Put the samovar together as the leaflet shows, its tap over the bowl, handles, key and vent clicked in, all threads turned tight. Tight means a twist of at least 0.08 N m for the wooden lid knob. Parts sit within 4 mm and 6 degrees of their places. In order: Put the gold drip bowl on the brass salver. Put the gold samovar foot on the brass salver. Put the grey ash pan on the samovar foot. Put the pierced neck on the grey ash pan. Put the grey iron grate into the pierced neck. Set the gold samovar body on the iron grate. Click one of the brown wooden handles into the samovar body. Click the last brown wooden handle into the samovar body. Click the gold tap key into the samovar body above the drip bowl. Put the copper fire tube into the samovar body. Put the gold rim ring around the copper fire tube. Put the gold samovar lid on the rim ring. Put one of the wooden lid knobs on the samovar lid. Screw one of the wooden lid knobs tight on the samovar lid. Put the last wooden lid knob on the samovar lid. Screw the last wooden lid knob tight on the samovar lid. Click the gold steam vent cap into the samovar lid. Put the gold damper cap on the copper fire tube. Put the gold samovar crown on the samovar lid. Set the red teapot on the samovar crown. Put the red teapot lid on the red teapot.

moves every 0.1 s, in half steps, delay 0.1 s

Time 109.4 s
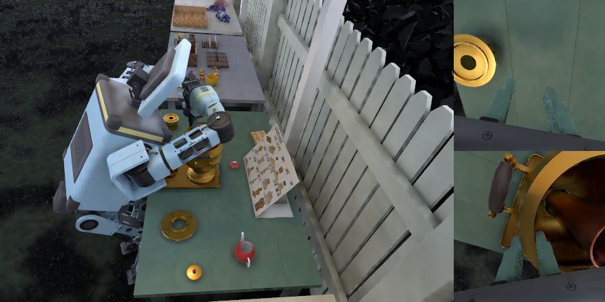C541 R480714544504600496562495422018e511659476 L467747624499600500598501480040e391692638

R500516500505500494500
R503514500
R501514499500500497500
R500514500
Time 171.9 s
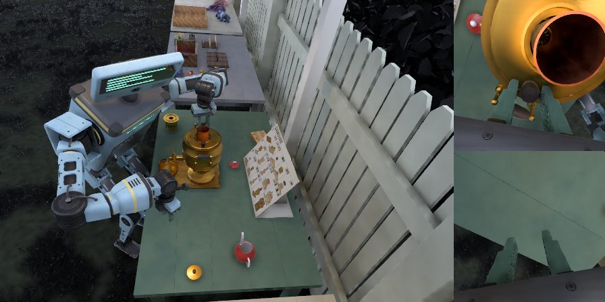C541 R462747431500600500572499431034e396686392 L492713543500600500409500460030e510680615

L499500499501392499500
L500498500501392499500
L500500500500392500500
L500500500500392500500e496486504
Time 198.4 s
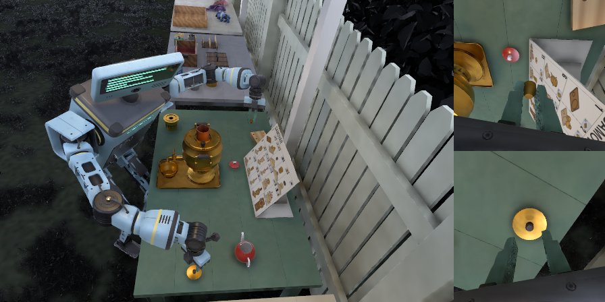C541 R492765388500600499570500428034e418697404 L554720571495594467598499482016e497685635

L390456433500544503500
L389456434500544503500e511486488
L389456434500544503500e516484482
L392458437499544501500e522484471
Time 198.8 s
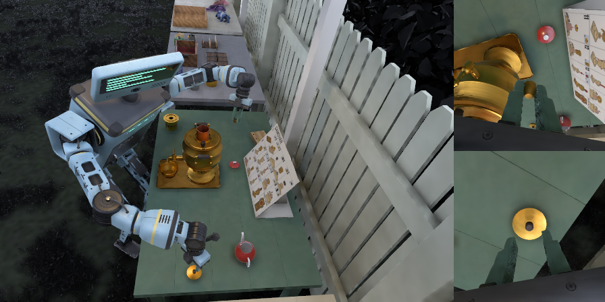C541 R492765388500600499570499428034e418696404 L530710556484594471587500451016e497683634

L393458436499544501500e526484461
L392456434500546503500e532480454
L393458438500552503500e538476439
L398458440499558501500e540472425
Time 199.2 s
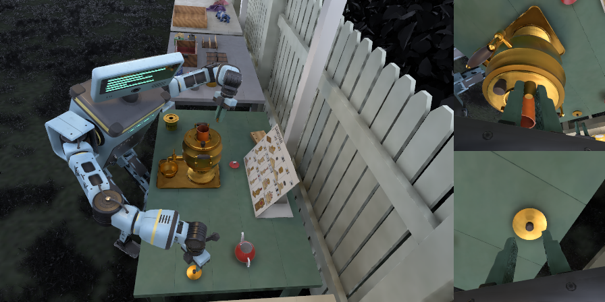C541 R492765388500600499570499428034e418697404 L507701543474594478566500425016e503679627

L402468444499562501500e538472418
L405480447501562501500
L412512451500550503500
L421548453499538501500
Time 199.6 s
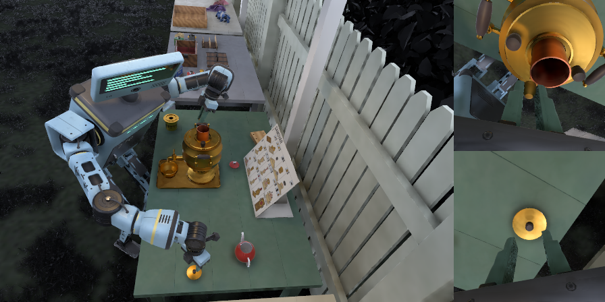C541 R492765388500600499570499428034e418696404 L486695531467594492526501403016e511673609

L447562469499528501500
L477558489499518501500
L494538497499510501500e503516500
L500514500
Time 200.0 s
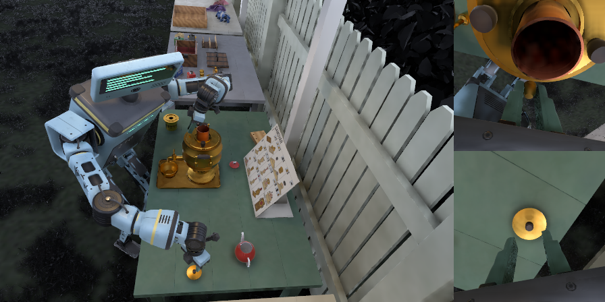C541 R492765388500600499570499428034e418696404 L476708526465594498507500400016e515677599

hold
hold
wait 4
R500502500
hold
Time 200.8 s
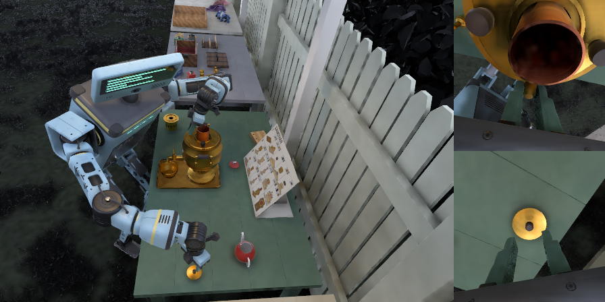C541 R492765388500600499570499428034e418697404 L476708526465594498507500400016e515678599

hold
hold
L500512500
L500524500
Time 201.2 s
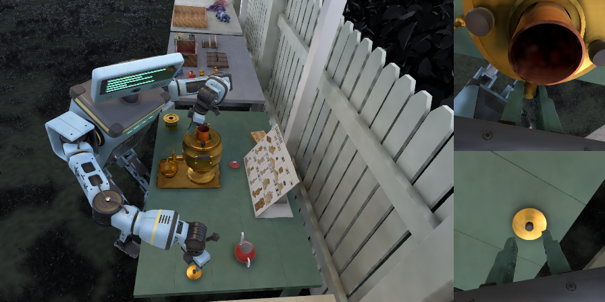C541 R492765388500600499570499428034e418697404 L476708526465594498507500400016e515678599

L500526500
L500520500
hold
hold
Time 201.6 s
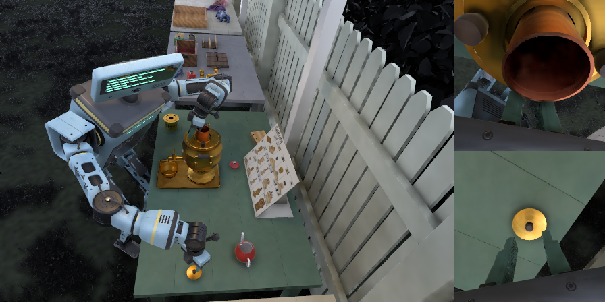C541 R492765388500600499570499428034e418697404 L476713526465594498506500400016e515680600

L500500500
hold
L500502500
L500506500
L500512500
L500514500
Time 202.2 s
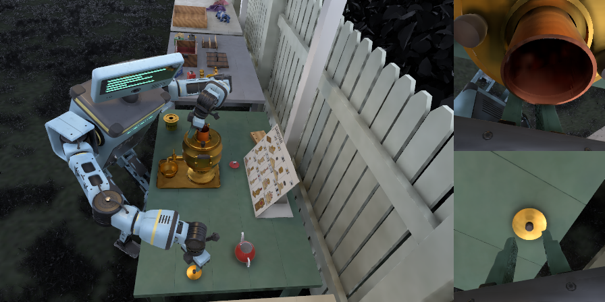C541 R492765388500600499570499428034e418697404 L476714526465594498507500400016e515681600

L500514500
L500514500
hold
L500510500
R500500500 L500506500
L499504499
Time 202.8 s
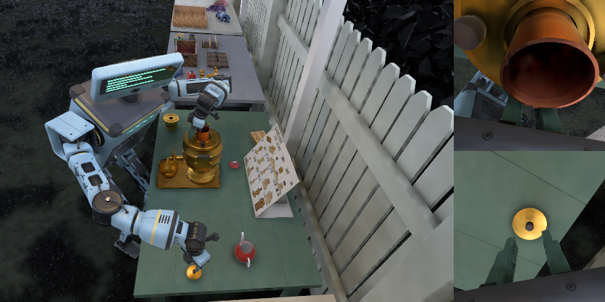C541 R492765388500600499570499428034e418697404 L476715526465594498507500400016e515682600

hold
hold
R500522500
R500544500
R500550500
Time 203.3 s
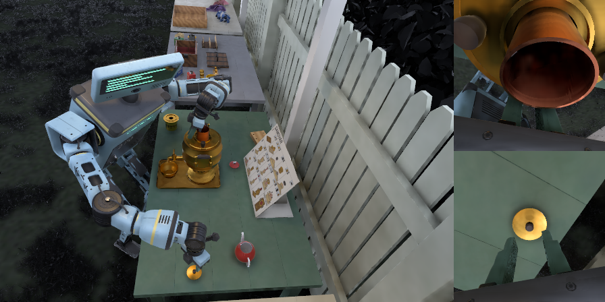C541 R492766388500600499570499428034e418698404 L476715526465594498507500400016e515681600

R501542499500500497500
R500534500 L500504500
R499526499
R500514500
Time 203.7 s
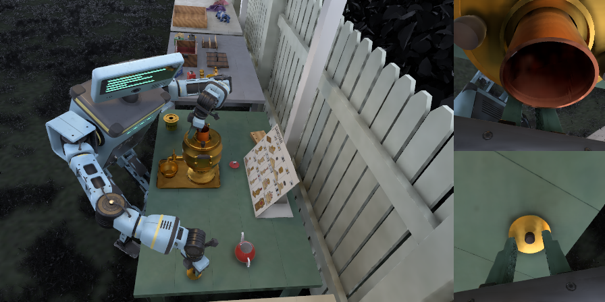C541 R492776388501600499570499428034e419702405 L476715526465594498507500400016e515681600

hold
hold
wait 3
R501500499
hold
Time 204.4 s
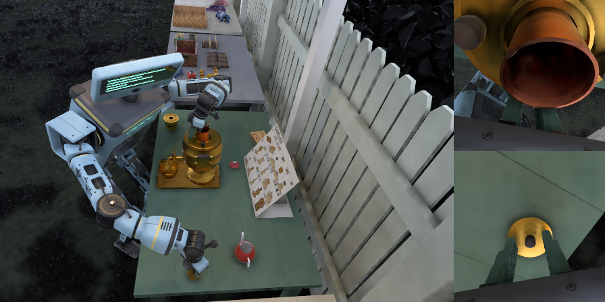C541 R492778388501600499570498429034e419703406 L476715526465594498507500400016e515681600

hold
hold
L500500500
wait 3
R500500500500502500466 L500500500500500500512
hold
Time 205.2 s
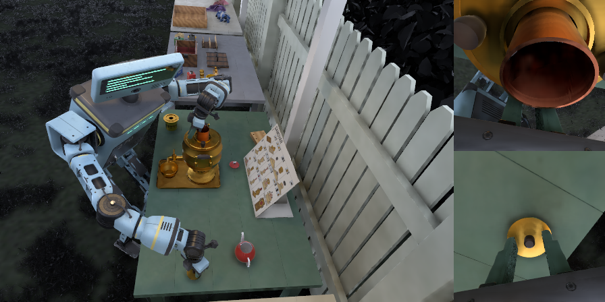C541 R492778388501600499570499428034e419703406 L476715526465594498507500400016e515681600

hold
hold
hold
hold
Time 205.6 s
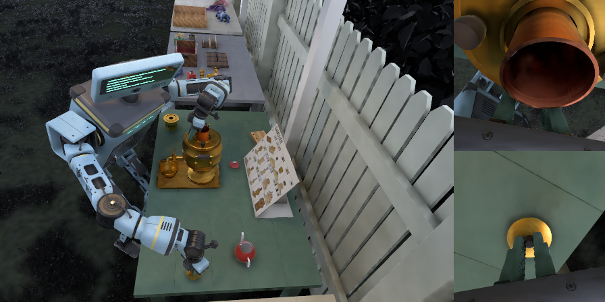C541 R492778387501600499569499428012e419703406 L476715526465594498507500400028e515681600

R499492501 L500488500
R494470503500498500500 L500458500
R485448508 L505430510
R469430515 L512410531
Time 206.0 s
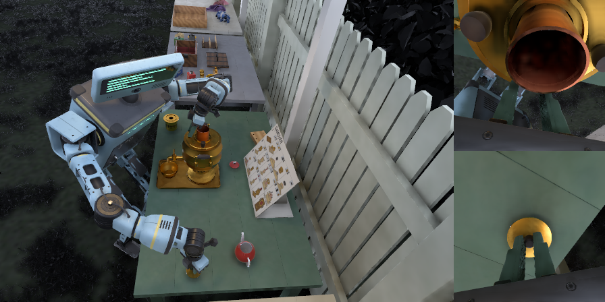C541 R491773388501600499570498428012e418702405 L476708526465594498507500400028e515680599

R458424521 L524416556501500499514e483466542
R456426524 L537450578501500493500e474482574
R460438523 L547490596501500484529e466506589
R471454517 L552518606502500480500e455520601
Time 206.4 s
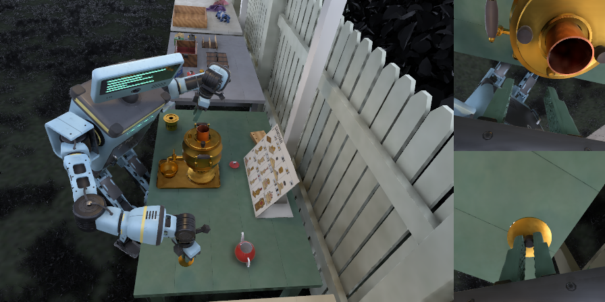C541 R483758393502600499570498429012e407694397 L483694540469595498507500400049e512673609

R482470511 L553532607504500479521e444522604
R490488507 L553538607502500480500
L552540606502502480524
L553546604505500477500
